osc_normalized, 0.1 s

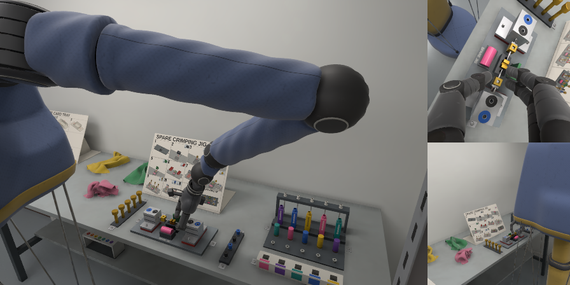R 445 -289 872, 7 44 -90, 90 36 25, 28, tips 0 -26 176, 15 24 178, -15 24 178. Base. Camera -276 -783 1543, 83 40 -38, 42 -91 -3

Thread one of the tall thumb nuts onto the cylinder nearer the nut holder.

[0.001, 0.001, 0.021, 0.000, 0.000, 0.000, 0.63, 0.000, 0.000, 0.000, 0.000, 0.000, 0.000, 0.000, 0.000, 0.000, 0.000, 0.000, 0.000]
